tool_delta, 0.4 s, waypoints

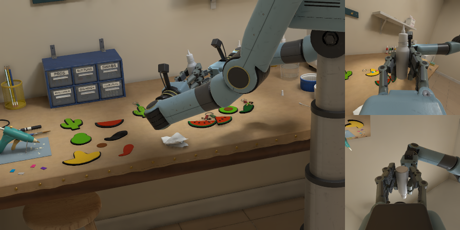R 35 606 1655, -70 12 -70, 68 -16 -71, 36. L 31 558 1663, 46 -25 85, 84 -17 -51, 29. Camera 815, -2 39 92, 100 6 0

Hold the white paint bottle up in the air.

R500500500500500500516 L500501501500500500493
